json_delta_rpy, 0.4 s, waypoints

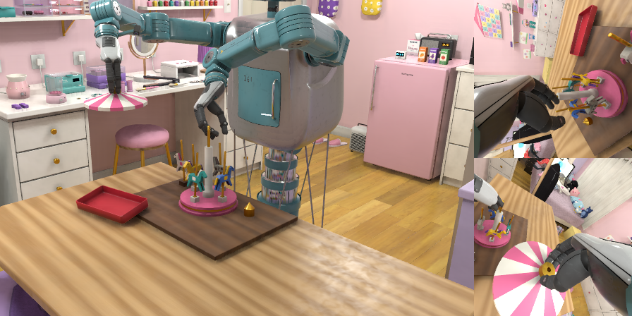R 665 -46 315, 0 0 -100, 54 84 0, 22, tips 15 23 124, 24 61 125, 7 60 125. L 489 186 210, -4 61 -79, -100 -7 0, 26, tips 15 -26 124, 24 -68 126, 6 -67 125. Base. Camera 1366 1157 587, -66 -68 -33, -72 69 2

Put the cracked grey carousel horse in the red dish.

{"right": {"position": {"x": 0.3, "y": 0.3, "z": 0.4}, "grip": 0.08, "thumb": {"thumb_x": 2.2, "thumb_y": 22.9, "thumb_z": -6.4}, "index": {"index_x": -2.3, "index_y": -12.4, "index_z": -4.3}, "middle": {"middle_x": -0.7, "middle_y": -10.5, "middle_z": -4.6}}, "left": {"position": {"x": -0.5, "y": -0.8, "z": -96.8}, "rotation": {"roll": 0.5, "pitch": 0.0, "yaw": 0.0}, "thumb": {"thumb_x": -0.1, "thumb_y": 0.0, "thumb_z": 0.0}, "index": {"index_x": 0.0, "index_y": 0.1, "index_z": 0.0}, "middle": {"middle_x": 0.0, "middle_y": -0.3, "middle_z": 0.1}}}
